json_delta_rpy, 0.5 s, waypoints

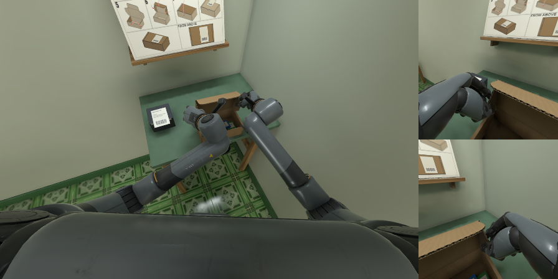R 622 -121 952, 36 52 -78, 87 -49 7, 3, tips 21 40 123, 25 66 127, 6 55 124, -13 40 59. L 556 60 951, 62 -17 -76, -35 -94 -7, 5, tips 21 -39 123, 25 -67 127, 6 -54 125, -13 -40 59. Base. Head 2 58. Camera 118 2 1445, 53 2 -85, 3 -100 0

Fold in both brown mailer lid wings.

{"right": {"position": {"x": -3.8, "y": 8.2, "z": -3.5}, "rotation": {"roll": 1.2, "pitch": -1.0, "yaw": 1.1}, "grip": 0.25, "thumb": {"thumb_x": -3.4, "thumb_y": -15.3, "thumb_z": 0.1}, "index": {"index_x": 0.3, "index_y": 5.4, "index_z": -2.1}, "middle": {"middle_x": 0.0, "middle_y": 12.5, "middle_z": 0.9}, "ring": {"ring_x": 0.0, "ring_y": -0.1, "ring_z": 4.8}}, "left": {"position": {"x": 0.5, "y": -6.0, "z": -1.2}, "rotation": {"roll": -0.3, "pitch": -0.8, "yaw": -2.1}, "grip": 0.27, "thumb": {"thumb_x": -3.5, "thumb_y": 15.8, "thumb_z": 0.3}, "index": {"index_x": 0.3, "index_y": -4.3, "index_z": -2.0}, "middle": {"middle_x": 0.0, "middle_y": -13.8, "middle_z": -0.1}, "ring": {"ring_x": 0.0, "ring_y": 0.1, "ring_z": 4.8}}, "base": {"forward": -0.1, "left": 0.0, "turn_left": 0.0}, "head": {"pan": -0.1, "tilt": -0.1}}
